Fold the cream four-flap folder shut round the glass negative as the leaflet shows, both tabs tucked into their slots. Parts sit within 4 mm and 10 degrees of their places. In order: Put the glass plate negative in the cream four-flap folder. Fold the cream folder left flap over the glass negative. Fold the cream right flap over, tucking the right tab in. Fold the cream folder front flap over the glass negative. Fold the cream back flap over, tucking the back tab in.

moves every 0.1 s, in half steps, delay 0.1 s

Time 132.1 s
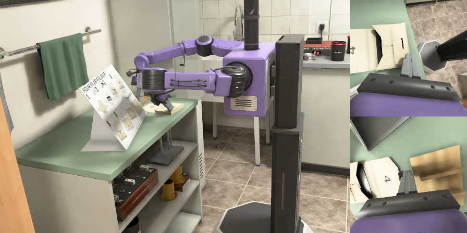C520 R441651709484595473414500551000e532586728 L484651672545579542568501426000e475586570

R500504500
R507516495
R514528491
R519534488
R521530488
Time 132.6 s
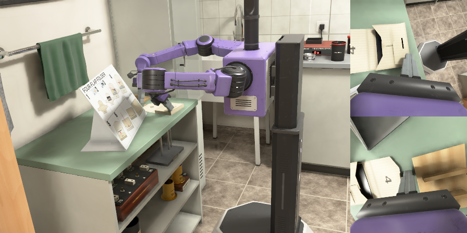C520 R443654708484595474414500551000e533587731 L484651672545579542568501426000e475586570

R516520492
R510510494
hold
R502498499
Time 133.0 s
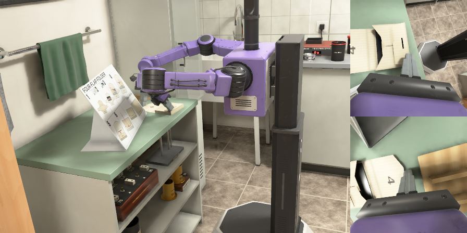C520 R445657707484595474414499551000e535586733 L484651672545578542568501426000e475586570

R501490497
R503480497e504480499
R507468495
R510460492
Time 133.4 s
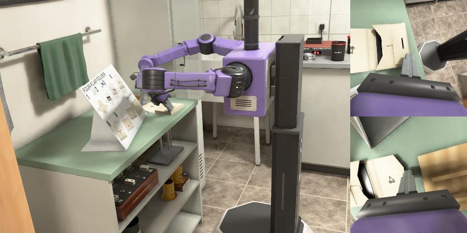C520 R445654707484595474414499551000e535584733 L484651672545578542568500426000e475586570

R515458490
R520458486
R524460484
R529464480
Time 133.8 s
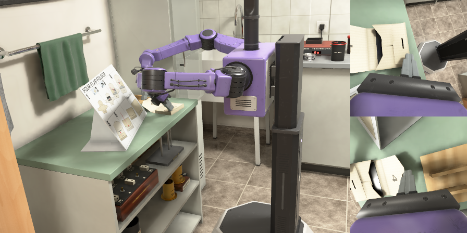C520 R448646705483595474414499551000e538578735 L484651672545578542568500426000e475586570

R533468479
R536472477
R543478473
R551484470499500496500
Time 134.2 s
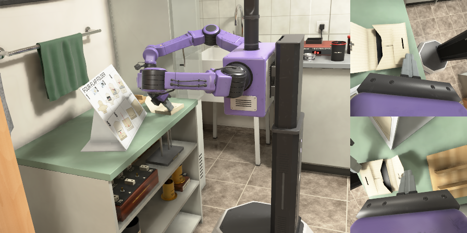C520 R455640701483595474414499551000e543573738 L484651672545579542568501426000e475586570

R551492470494500490500
R545498472489500483500
R536506477486500475500
R528512483485500472500
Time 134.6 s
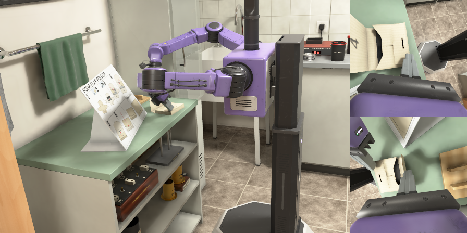C520 R463639696491595469415508551000e546572741 L484651672545579542568501426000e475586570

R515520490486500475500
R503528497489500483500
R494534502495500493500
R491538505501498504500
